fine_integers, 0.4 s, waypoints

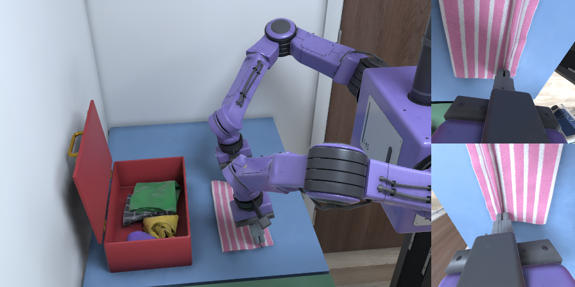R 425 -197 26, -20 -2 -98, 98 7 -21, 2. L 405 32 25, -21 -1 -98, -98 -7 21, 2. Base. Camera 560 856 890, -5 -82 -57, -100 7 -2
42526,-19718,2561,-20431,-21931,2350,247,40544,3227,2474,21811,-20302,-2150,243,0,0,0

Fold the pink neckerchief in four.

42405,-19710,1818,-21152,-22689,851,219,40339,3210,1726,22607,-21037,-722,191,-8,0,1
